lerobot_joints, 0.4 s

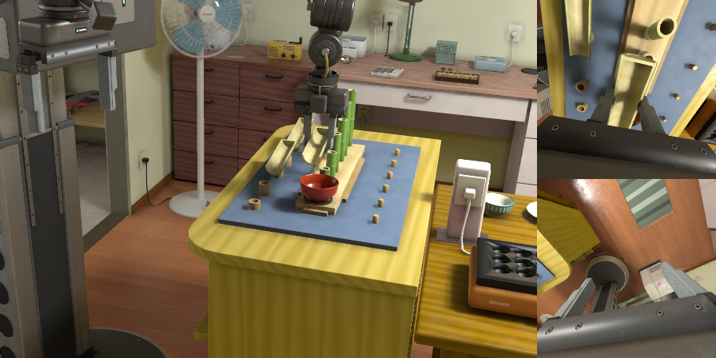R joints -38 138 39 118 -63 27 155, 453 -358 367, 0 0 -100, 0 -100 0, 110. L joints 93 49 -114 113 -67 -7 79, 454 335 134, 0 -2 -100, 95 30 0, 40. Torso joints 784. Base. Camera 1111 -947 629, -48 79 -38, 85 53 3
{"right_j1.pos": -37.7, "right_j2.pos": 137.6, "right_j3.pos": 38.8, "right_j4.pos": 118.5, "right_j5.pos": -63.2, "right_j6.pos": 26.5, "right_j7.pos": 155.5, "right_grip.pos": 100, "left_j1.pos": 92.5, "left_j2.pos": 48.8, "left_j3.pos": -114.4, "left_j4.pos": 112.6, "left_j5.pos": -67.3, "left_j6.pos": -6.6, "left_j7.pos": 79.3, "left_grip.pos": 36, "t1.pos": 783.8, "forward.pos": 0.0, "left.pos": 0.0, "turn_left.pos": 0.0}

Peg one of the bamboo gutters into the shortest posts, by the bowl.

{"right_j1.pos": -37.6, "right_j2.pos": 137.6, "right_j3.pos": 38.8, "right_j4.pos": 118.5, "right_j5.pos": -63.2, "right_j6.pos": 26.5, "right_j7.pos": 155.5, "right_grip.pos": 100, "left_j1.pos": 92.6, "left_j2.pos": 49.5, "left_j3.pos": -114.8, "left_j4.pos": 107.9, "left_j5.pos": -67.9, "left_j6.pos": -5.3, "left_j7.pos": 73.4, "left_grip.pos": 1, "t1.pos": 783.9, "forward.pos": -0.1, "left.pos": 0.0, "turn_left.pos": 0.0}
